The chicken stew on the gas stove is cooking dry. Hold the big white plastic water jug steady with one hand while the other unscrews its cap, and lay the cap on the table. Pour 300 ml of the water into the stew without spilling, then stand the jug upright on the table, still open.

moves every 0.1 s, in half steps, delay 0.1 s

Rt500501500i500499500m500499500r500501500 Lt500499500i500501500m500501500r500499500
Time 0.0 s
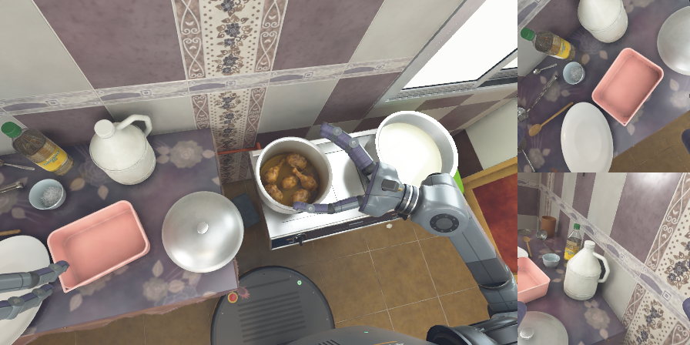C570 R545652307409517537532474591151t522413676i522587676m478587676r478413676e679690224 L413631260489590542585530458151t522588676i522412676m478412676r478588676e437615137

R492504504t500509500i500491500m500491500r500509500 L500504507t500491500i500509500m500509500r500491500
R479510512500498497500t500512500i500488500m500488500r500512500 L501512520498498499500t500488500i500512500m500512500r500488500
R464520524502498494500t500511500i500489500m500489500r500511500e492502558 L501524537494496498500t500489500i500511500m500511500r500489500
R449528535501496491500t500507499i500490499m500490499r500510499e471518573 L501532552492496497500t500492500i500511500m500511500r500489500
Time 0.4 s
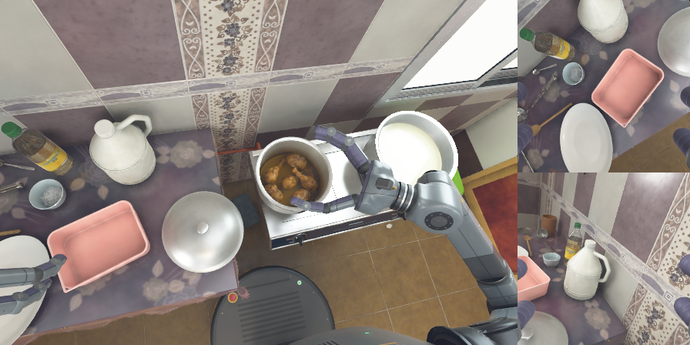C570 R542654308409518536531473591135t522423676i522577676m478577676r478423676e679690228 L413633263489590541586530459135t522577676i522423676m478423676r478577676e436614139

R437532541501494491500t500505500i500489500m500489500r500511500e454526580 L503538563491496499500t500495500i500511500m500511500r500489500
R429536543501494491500t500505500i500489500m500489500r500511500e446524582 L501544572490494498500t500495500i500511500m500511500r500489500
R425540545501494491500t500507500i500488500m500488500r500512500e437524580 L502550577490494498500t500494500i500511500m500511500r500489500
R418542548501494488500t500508500i500489500m500489500r500511500e427524581 L503552583490494498500t500493500i500511500m500511500r500489500
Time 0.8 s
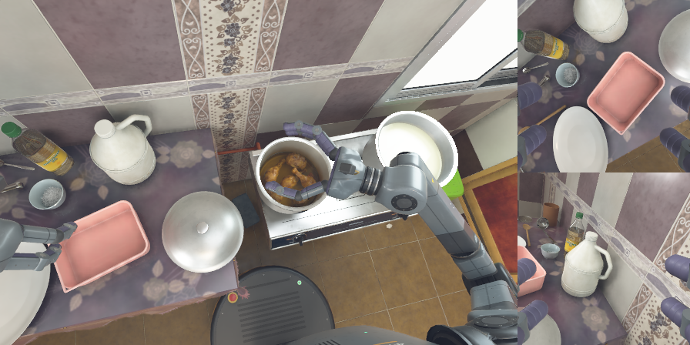C570 R528661317409523533526470592114t522431676i522564676m478564676r478436676e670694245 L413642277489594533588524460114t522569676i522436676m478436676r478564676e426612152

R414544550502494487500t500508500i500489500m500489500r500511500e420520576 L503554587490494498500t500492500i500511500m500511500r500489500
R414544550502494487500t500508500i500488500m500488500r500512500e419514568 L503554587491494496500t500492500i500512500m500512500r500488500
R417542549501494488500t500509500i500488500m500488500r500512500 L503552583491494496500t500491500i500512500m500512500r500488500
R421538547502494490500t500509500i500488500m500488500r500512500 L504550578491492496500t500491500i500512500m500512500r500488500
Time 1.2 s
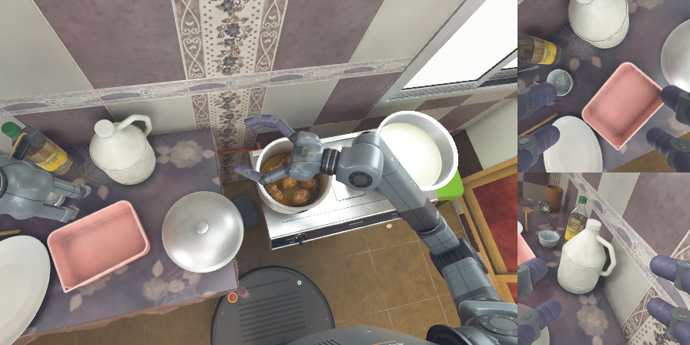C570 R512670327409530530519467592093t522440676i522552676m478552676r478449676e654699261 L414652293491596526590519462093t522560676i522448676m478448676r478552676e414620175

R425538545502496490500t500509500i500488500m500488500r500512500 L503548576490492498500t500491500i500505500m500505500r500495500
R422540546501496488500t500510500i500488500m500488500r500512500 L504548578490494498500t500491500i500504500m500504500r500496500e497566610
R417542549501494488500t500512500i500488500m500488500r500512500 L505550584490494498500t500489500e506548607
R414546550502494490500t500512500i500495500m500495500r500505500 L504550588490494498500t500496499i500511498m500511498r500489498e515540608
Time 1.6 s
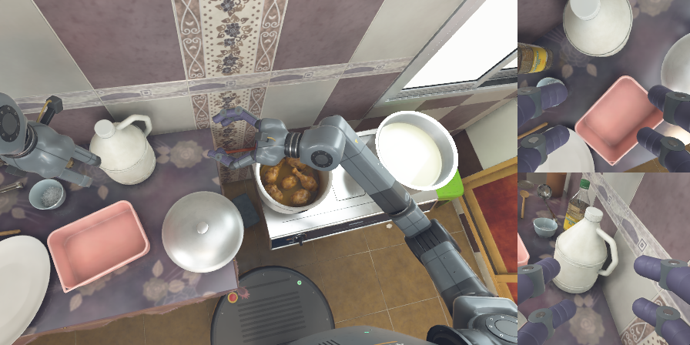C570 R492680338411539526511464593062t522454676i522535676m478535676r478465676e637698272 L414665313494599516593511466070t522547676i522458676m478458676r478542676e411636201

R415552545502494490500t500512500i500494500m500494500r500506500 L504552588491494496500t500499500i500501500m500501500r500499500e523538604
R419558539501496491500t500512500 L503554587491494496500t500497500
R422568531t500504499i500491498m500491498r500509498 L501554586491492496500
R430572524501500498500t500501500i500499500m500499500r500501500e433506497 L503548580492494497500t500497500
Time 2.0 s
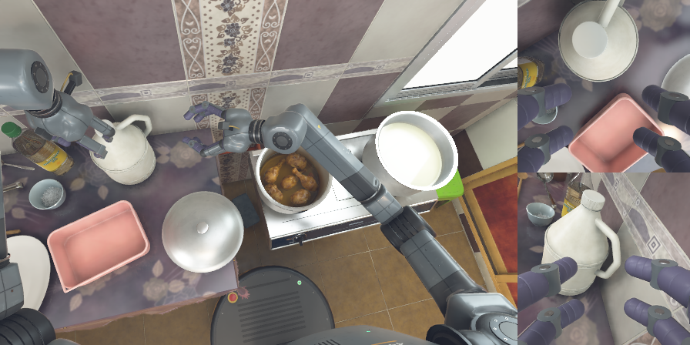C570 R474693348413545522505463593040t522469676i522528676m478528676r478472676e620695281 L415677332497600506595504470062t522542676i522460676m478460676r478539676e416645224

R439570518t500504499i500495499m500495499r500505499e440508492 L503544573494494498500
R453558511t500513497i500485495m500485495r500515495e455504491 L500534556496496499500
R468540507t500503500i500502500m500502500r500498500e469502493 L498520538498498499500
R484520501 L499508519500498500500
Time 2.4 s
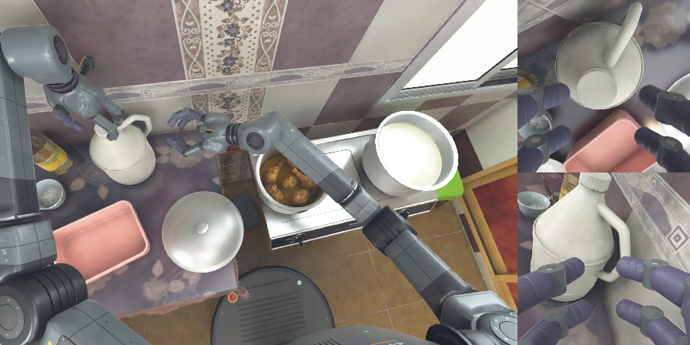C570 R461707352414545522504462593021t522477674i522517673m478517673r478483673e607696280 L416686346500600500596500473062t522541676i522460676m478460676r478540676e424647242

L499502504
R500500500
R500500500i500502501m500502501r500498501
Lt500498500i500502500m500502500r500498500
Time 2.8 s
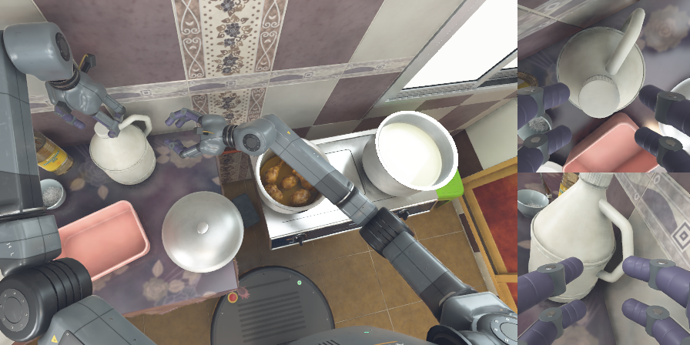C570 R460709352414545523505462592035t522473676i522527675m478527675r478473675e605696279 L416687347500600500597500474062t522541676i522460676m478460676r478540676e426646245

L500504500500504500500t500495500i500505500m500505500r500495500
L500512500500508500500t500495500i500505500m500505500r500495500
L499518502500512500500t500495500i500505500m500505500r500495500
L499522502500516500500t500495500i500506500m500506500r500494500
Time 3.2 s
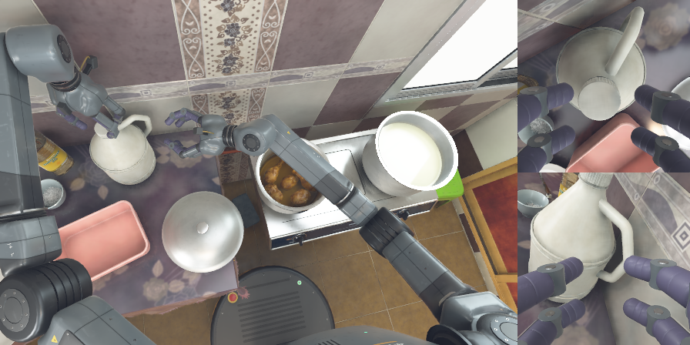C570 R460708352414545523505462592036t522473676i522528676m478528676r478472676e605696279 L416689348500600500595500470053t522536676i522464676m478464676r478536676e426647245

L499524502500516500500t500498499i500503499m500503499r500497499
L497524500500516500500t500490497i500514496m500514496r500485496
L497522500500516500500t500498500i500502500m500502500r500498500
L499522502500516500500t500493499i500510498m500510498r500490498
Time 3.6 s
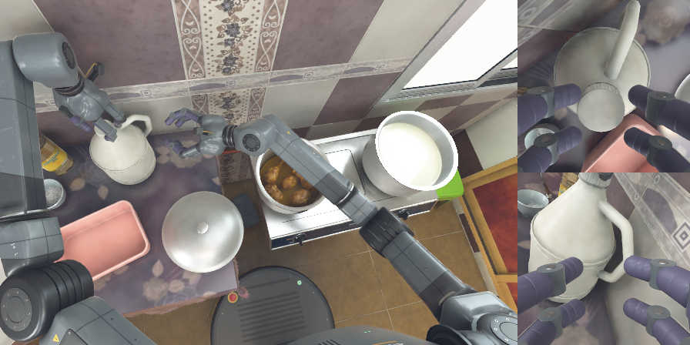C570 R460709352414545523505462592036t522473676i522528676m478528676r478472676e605696279 L415694348500600500591500458036t522528674i522473674m478473674r478526674e426648244

L499520502500514500500t500503502i500495502m500495502r500505502
L499518502500512500500t500503501i500496501m500496501
L500512500500508500500i500494502
hold
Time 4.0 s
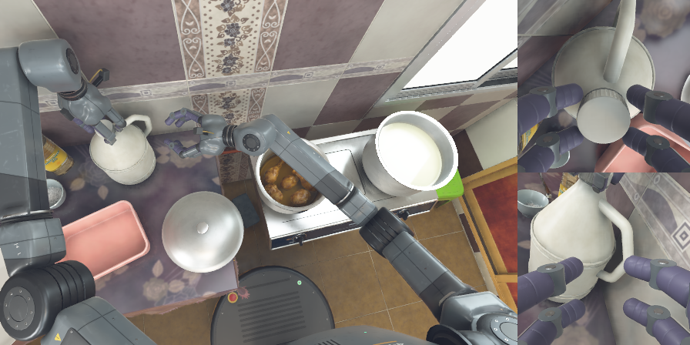C570 R460709352414545523505462592036t522473676i522528676m478528676r478472676e605696279 L415699348500600499586500449040t522530676i522471676m478471676r478529676e426649244

Li500499500
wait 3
Lt500494500i500506500m500505500r500494500
Lt500488500i500512500m500511500r500488500
Lt500488500i500512500m500511500r500488500
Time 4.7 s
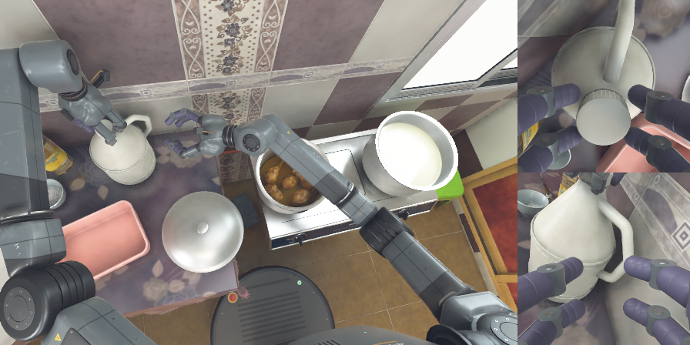C570 R460709352414545523505462592036t522473676i522528676m478528676r478472676e605696279 L415699348500600500586500449040t522529676i522470676m478471676r478529676e426649244

L502500501t500496498i500507498m500506498r500493498
Lt500487494i500521491m500519492r500481491
Lt500478489i500532484m500530485r500470484
Lt500480492i500529487m500528488r500472487
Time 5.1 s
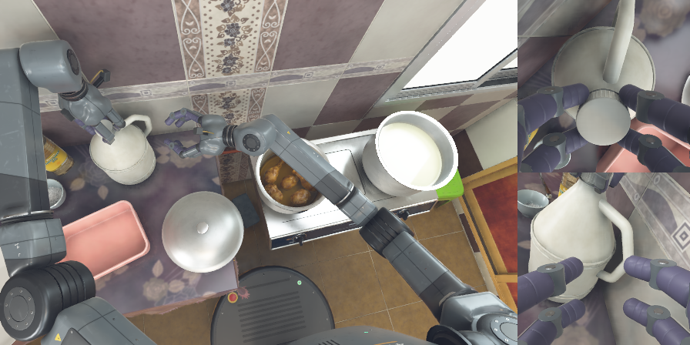C570 R460708352414545523505462592036t522473676i522528676m478528676r478472676e605696279 L415699348500600500586500449024t522522675i522478676m478478675r478521675e426649244

Lt500481492
hold
hold
hold
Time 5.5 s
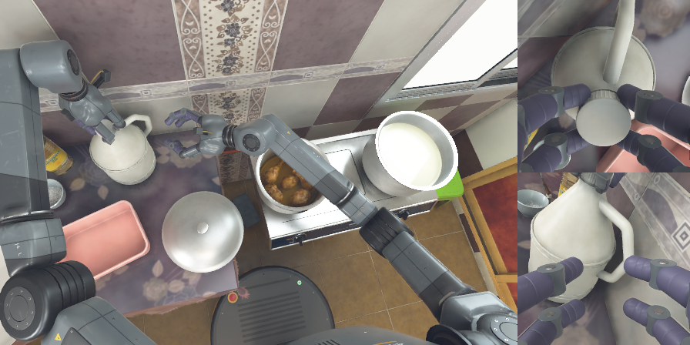C570 R460709352414545523505462592036t522473676i522528676m478528676r478472676e605696279 L415699348500600500586500449022t523520675i522479675m478480674r478520675e426650244

hold
L502496501
L502494501
hold
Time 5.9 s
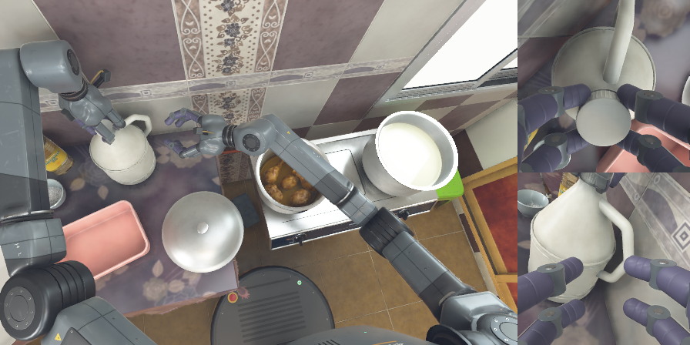C570 R460709352414545523505462592036t522473676i522528676m478528676r478472676e605696279 L415699348500600500586500449022t523520675i522479675m478480674r478520675e426649244

Lt499479491i500532485m500529487r500470486
Lt499476489i500536482m500533484r500466483
Lt499473486i500540478m500538480r500461479
L501494498
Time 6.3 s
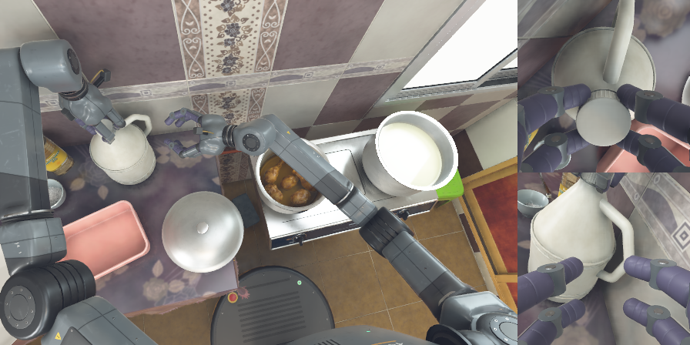C570 R460709352414545523505462592036t522473676i522528676m478528676r478472676e605696279 L415699349500600499586500449022t523520675i522479675m478480674r478519675e426649245

L501492498
L501488498t499473487
L503484500
L505484496502504501500
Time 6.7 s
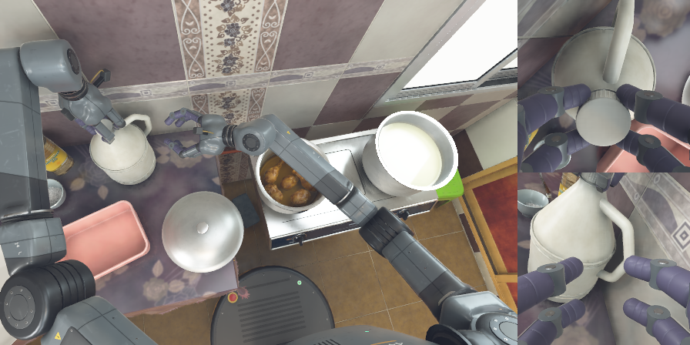C570 R460709352414545523505462593036t522473676i522528676m478528676r478472676e605696279 L415699349500600499586500449021t523520674i522479675m478480674r478519674e426649245

L511486491502508501500
L519484487500514500500
L525486481501520498500
L530490477501522498500
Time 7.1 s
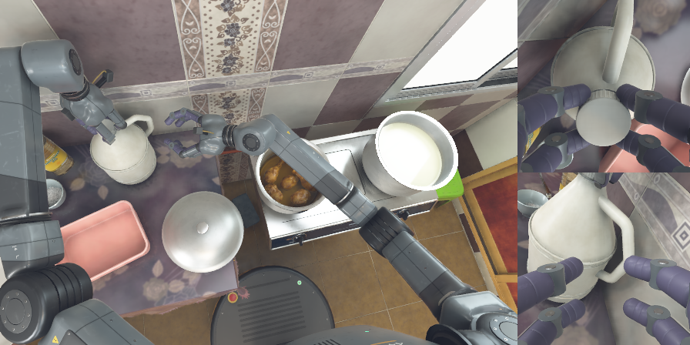C570 R460709352414545523505462593036t522473676i522528676m478528676r478472676e605696279 L417697347499600500583500444021t523520674i522479675m478480674r478519674e425649243

L532494478498522499500
L527494482498520499500
L518496488500514500500
L510498492500506500500
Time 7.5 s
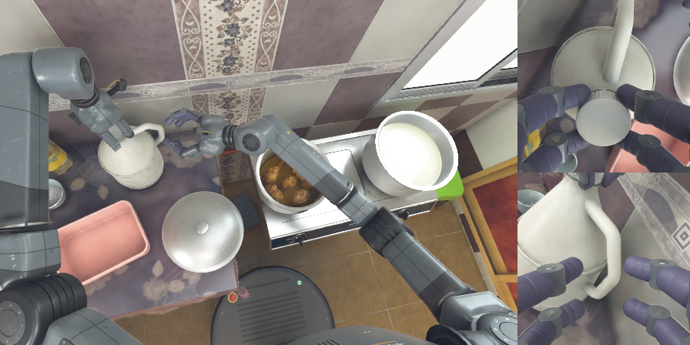C570 R460709352414545523505462593036t522473676i522528676m478528676r478472676e605696279 L423696343500600500572500431021t523520674i522479675m478480674r478519674e423650239

L505502496
L501504498
L501504498
L501500498
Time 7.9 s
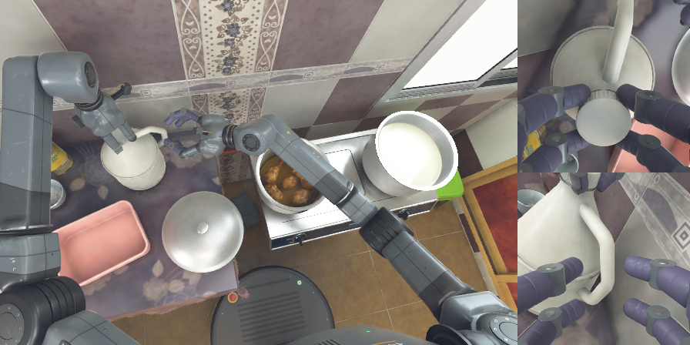C570 R460709352414545523505462592036t522473676i522528676m478528676r478472676e605696279 L424698342500600500570500429021t523520674i522479675m478480674r478519674e423651238

hold
hold
hold
hold
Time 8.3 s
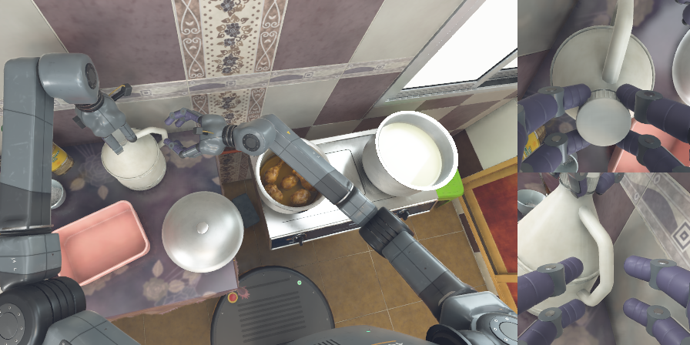C570 R460709352414545523505462592036t522473676i522528676m478528676r478472676e605696279 L424699342500600500570500429021t523520674i522479675m478480674r478519675e423651238

Li501540478m501537480r501462479
hold
hold
R492504501t500503501i500496500m500496500r500504500
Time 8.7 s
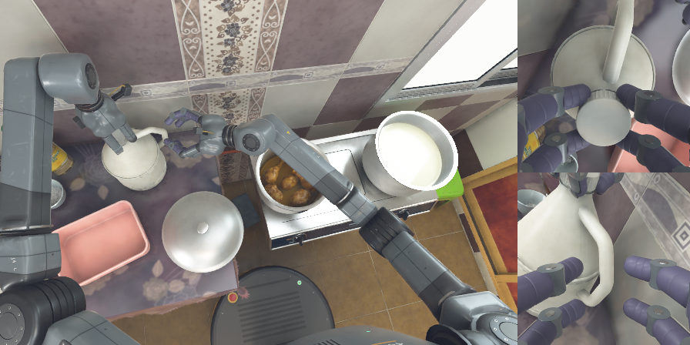C570 R460709352414545523505462592036t522473676i522528676m478528676r478472676e605696279 L424699342500600500570500429021t523520674i522479675m478480674r478519675e423651238

R482508505t500503499i500494498m500494498r500506498 Li501540478m501537480r501462479
R473512508t500512496i500481494m500481494r500519494 Li501540478m501537480r501462480
R470518511t500504499i500494499m500494499r500506499 Li501540478m501537480r501462480
R466520510t500509497i500488496m500488496r500512496 Li501540478m501537480r501462479
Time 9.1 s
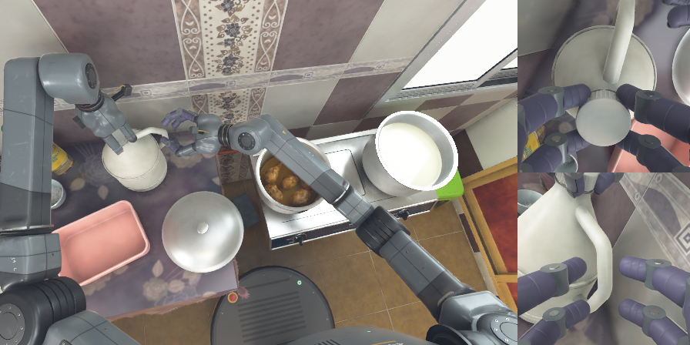C570 R456710353413545523505462593023t522478674i522520674m478520674r478480674e601695280 L424699342500600500570500429021t523520674i522479675m478480674r478519674e423651238

R469518510500500500500t500495502i500509503m500509503r500491503 Li501540478m501537480r501462479
R473512508 Li501540478m501537480r501462479
R481510506 Li501540478m501537480r501462480
R491506503t500498501 Li501540478m501537480r501462479
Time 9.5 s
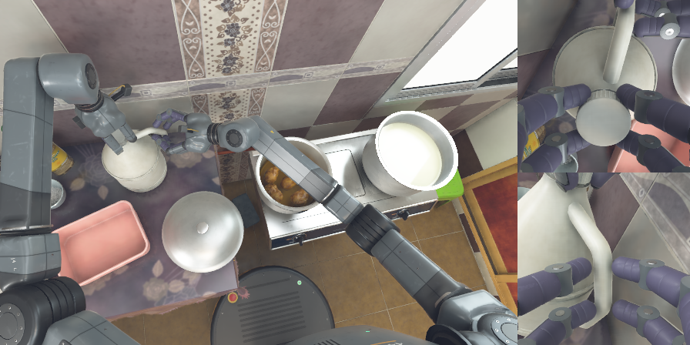C570 R449715356413545522504463593022t522479675i522520675m478520675r478480675e593693280 L424699342500600500570500429021t523520674i522479675m478481674r478519674e423651238

Li501540478m501537480r501462479
Li501540478m502537481r502462480
Li502540478m502537481r502462480
Li502540478m502537480r502462479
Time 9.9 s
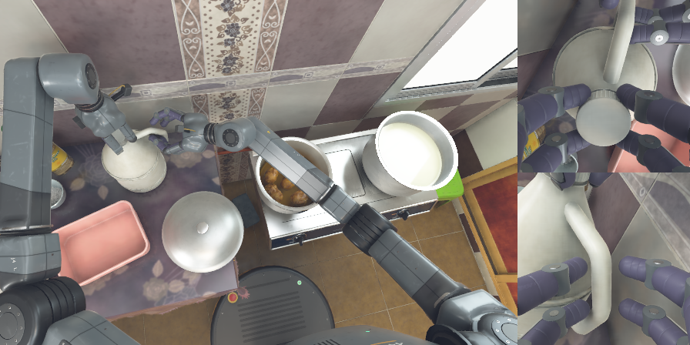C570 R448716356414545522504463593028t522477676i522523676m478523676r478477676e591692280 L424699342500600500570500429021t523520674i522479675m478481674r478519674e423651238

R501498498 Li502540478m502537480r502462479
R501496498 Li502540478m502537481r502462479
Li502540478m502537481r502462480
R503496500 Li502540478m502537481r502462480
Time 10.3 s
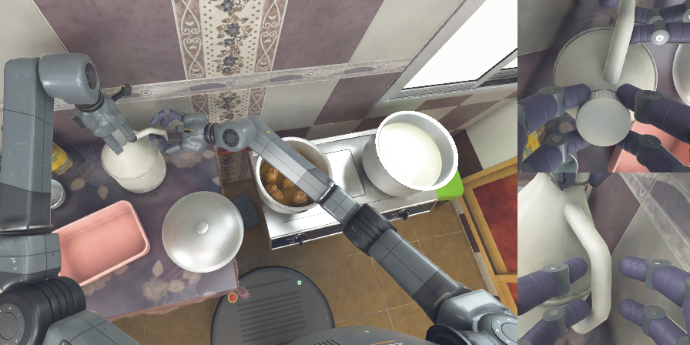C570 R447716356414545522504463593028t522477676i522523676m478523676r478476676e592692280 L424699342500600500570500429021t523520674i522479675m478481674r478519674e423651238

Li502540478m502537480r502462479
Lt498473487i502540478m502537480r502462479
Li502540478m502537481r502462480
Rt500503500i500497500m500497500r500503500 Li502540478m502537481r502462480
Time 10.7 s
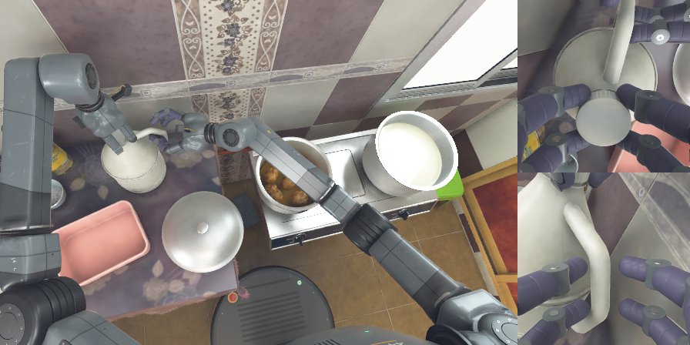C570 R448715356414545522504463593028t522477676i522523676m478523676r478476676e592692280 L424699342500600500570500429021t523520674i522479675m478481674r478519674e423651238

Rt500504500i500496500m500496500r500504500 Li502540478m502537480r502462479
Rt500504500i500496500m500496500r500504500 Li502540478m502537481r502462479
Rt500504500i500496500m500496500r500499500 Li502540478m502537480r502462479
Rt500504500i500496500m500496500r500499500 L503492500500502500500i502540478m502537480r502462479
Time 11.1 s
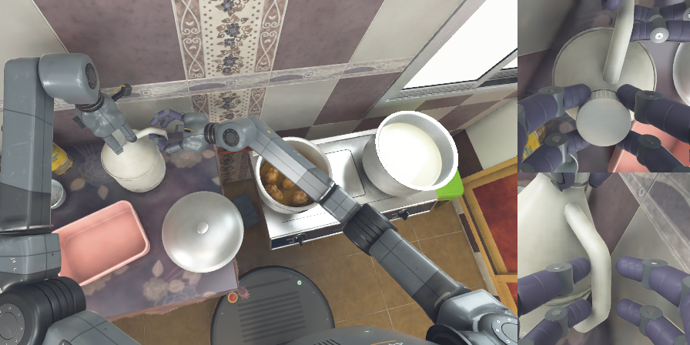C570 R448715356414545522504463593021t522480676i522520676m478520676r478479676e592692280 L424699342500600500571500429021t523520674i522479675m478481674r478519675e423651238

Rt500499500i500496500m500496500 Li502540478m502537480r502462479
R501498498t500499500i500496500m500496500 Li502540478m502537480r502462479
Ri500495500m500496500 Li502540478m502537480r502462479
Ri500500501m500496500 Li502540478m502537480r502462479
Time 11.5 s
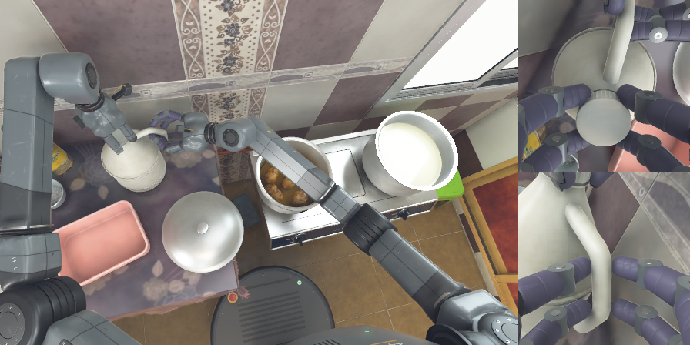C570 R448715356414545522504463593016t522481676i522516676m478516676r478478676e592692280 L424699342500600500570500429021t523520674i522479675m478481674r478519675e423651238

Ri500501500m500499500 Li502540478m502537480r502462479
Rt500511496i500485494m500486494r500515495 L501494498i502540479m502537481r502462480
Rt500522490i500469484m500471484r500531486 Li502540478m502537481r502462480
Rt500530484i500458474m500460475r500542477 Li502540478m502537481r502462480
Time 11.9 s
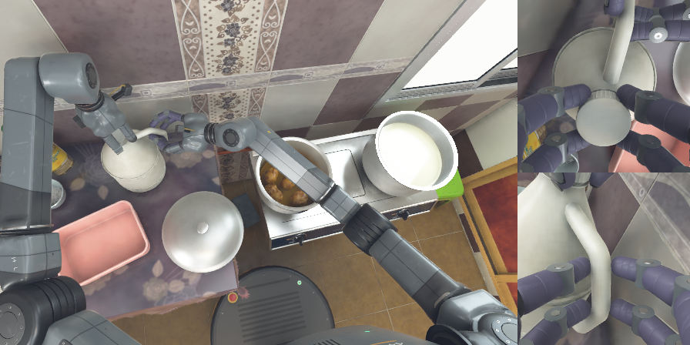C570 R448715356414545522504463593014t522482676i522515676m478513676r478479675e592692280 L424699342500600500570500429021t523520674i522479675m478481674r478519675e423651238

Li502540478m502537480r502462479
Ri500460476 Li502540478m502537480r502462479
Rr500539479 Li502540478m502537480r502462479
Li502540478m502537480r502462479
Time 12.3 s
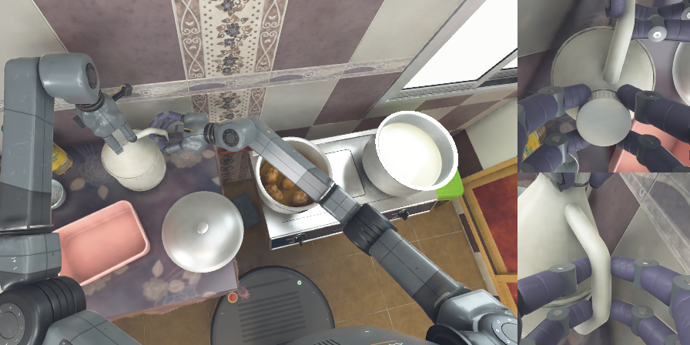C570 R448715356414545522504463593011t522483675i522513675m478512675r478481675e592692281 L424699342500600500570500428021t522520675i522479674m478481674r478519675e423651238

Li502540478m502537480r502462479
L501494498500496500500i502540478m502537481r502462480
L501494498500492500500i502540478m502537481r502462480
L501492498500478500500i502540478m502537480r502462479
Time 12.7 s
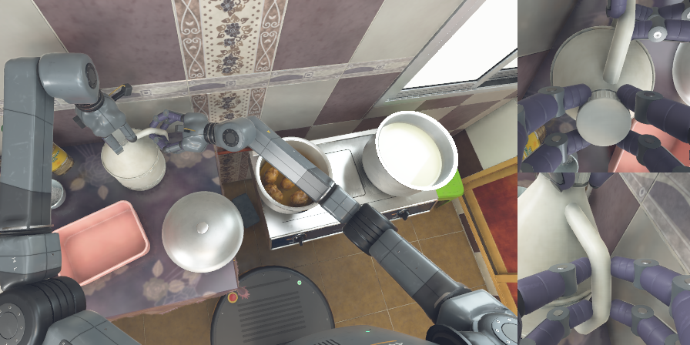C570 R448715356414545522505463593011t522483675i522513675m478512675r478481675e592692281 L424699342500600500571500429021t522520675i522480674m478480674r478519675e423651238

L501492498500462500500i502540478m502537480r502462480
L500492500500444500500i502539479m502537481r502463480
L500492500502430501500i502539478m502537480r502463480
L500492500500420503500i502539478m502537480r502463480
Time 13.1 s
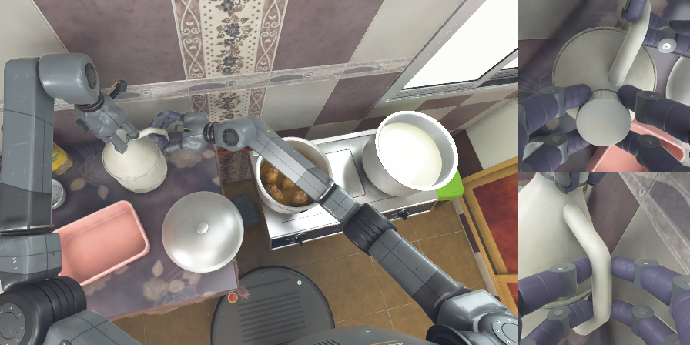C570 R447715356414545522504463593011t522484675i522513675m478513675r478482674e591692281 L425699342501600499586499449021t522521675i522480674m478480674r478519674e423651238

L498494499499412502500i502539478m502537480r502463480e504510501
L498494499500410500500i502539478m502537480r502463480
L501494498502412501500i502539478m502537480r502463480
L501492498502414501500i502539478m502537480r502463480
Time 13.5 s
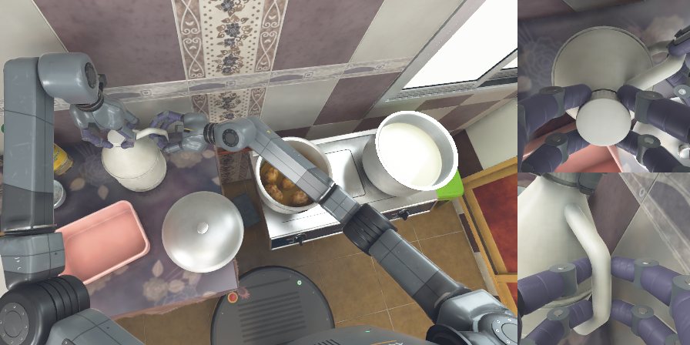C570 R447715356414545522505463593011t522483675i522513675m478512675r478481674e591692281 L424699342501600500599499510021t522520675i522480674m478480674r478519675e424653238

L501492498499414502500i502539478m502537480r502463480
L501492498499412502500i502539478m502537480r502463480
L500492500500412500500i502539478m502537480r502463480
L500494500500414500500i502539478m502537480r502463480
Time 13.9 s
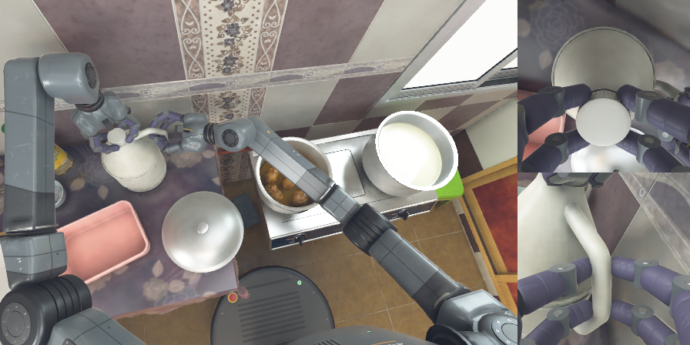C570 R447715356414545523505463593011t522483675i522513675m478512675r478481674e591692281 L424698342500600500572500569021t522520675i522480674m478480674r478519675e424654238

L500494497499414502500i502539478m502537480r502463480e507512505
L500492497499414502500i502540478m502537480r502463480
L501492498500412500500i502539478m502537480r502463480
L501492498500412500500i502539478m502537480r502463480
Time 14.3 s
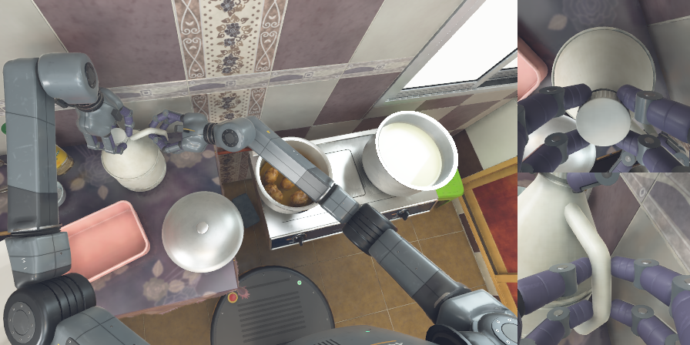C570 R447715356414545523505463593011t522483675i522513675m478512675r478481674e591692281 L424698342500600500515500599021t522520675i522480674m478480674r478519675e425657239

L501492498499414502500i502540478m502537480r502463480
L501492498499414502500i502540478m502537480r502463480
L501492498499414502500i502540478m502537480r502463480
L500494497500414500500i502540478m502537480r502463480
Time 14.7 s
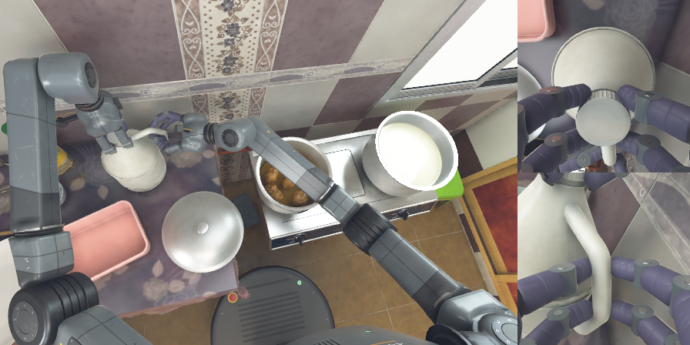C570 R447715356414545522505463593011t522483675i522513675m478512675r478481674e591692281 L424698342500600500451500587021t522520675i522480675m478480674r478519675e426658239

L500494497500414500500i502540478m502537480r502463480
L501492498500412500500i502540478m502537480r502463480e508514506
L501492498499412502500i502540478m502537480r502463480
L501494498500414500500i502540478m502537480r502463480
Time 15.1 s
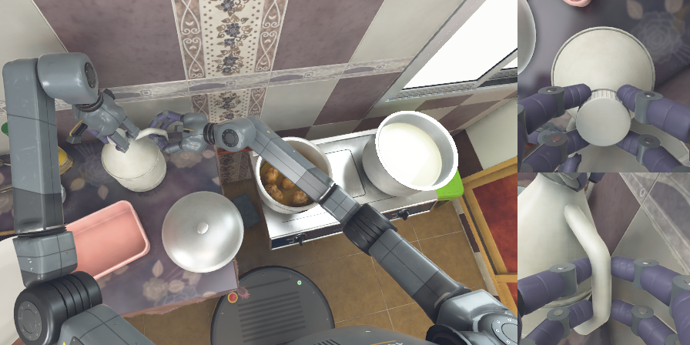C570 R447715356414545522504463593011t522483675i522513675m478512675r478481674e591692281 L424698342500600501408500539021t522520675i522480675m478480674r478519675e427660240

L501492498500414500500i502540478m502537480r502463480e497492500
L501492498498414499500i502540478m502537480r502463480e499492502
L500492497500414500500i502540478m502537480r502463480e502500504
L501494498500414500500i502540478m502537480r502463480e502502501
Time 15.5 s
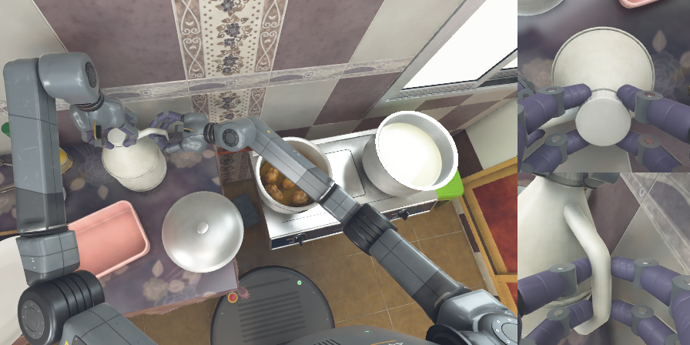C570 R447715356414545522504463593011t522483675i522513675m478512675r478481674e592692281 L424698342500600500403500474021t522520675i522480675m478480674r478519675e427661240

L501492498500414500500i502540478m502537480r502463480e496492499
L501492498500422500500i502540478m502537480r502463480e497494500
L501492498500436500500i502540478m502537480r502463480e502500501
L501496498500452500500i502540478m502537481r502463480
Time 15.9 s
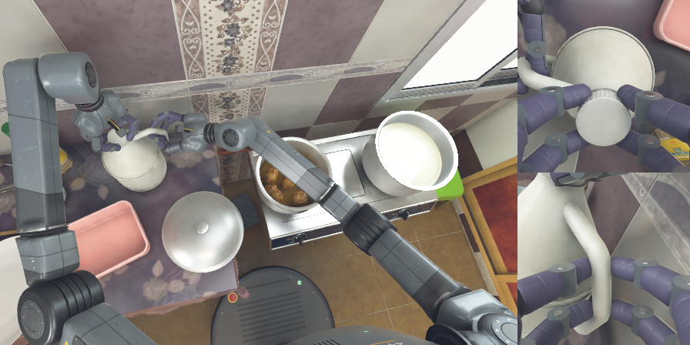C570 R448715356414545522504463593011t522483675i522513675m478512675r478481674e592692281 L424698342500600500432500427021t522520675i522480675m478480674r478519675e427661240

L501500498500468500500i502540478m502537481r502463480
L500498500500484500500i502540478m502537480r502463480
Ri500460475m500460475 L500492500i502540478m502537480r502463480
L501484498i502540478m502537480r503463480
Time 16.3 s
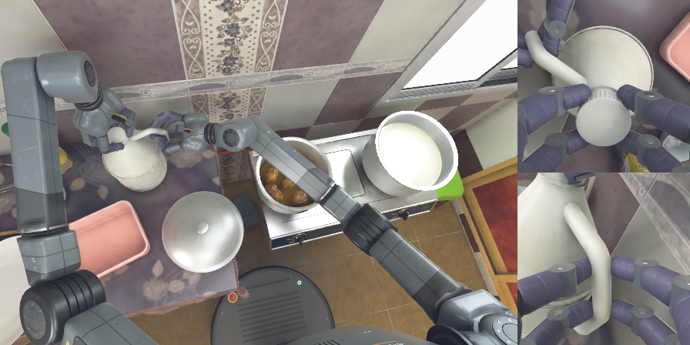C570 R448715356414545523505463593011t522483675i522513675m478512675r478481674e592692281 L424697342500600500460500409021t522520675i522480674m478480674r478519674e427661240

L501478498i502540478m503537481r503463480
L501476498i502540478m503537481r503463480
L501476498i502540478m503537480r503463480
L500480500i502540478m503537480r503463480
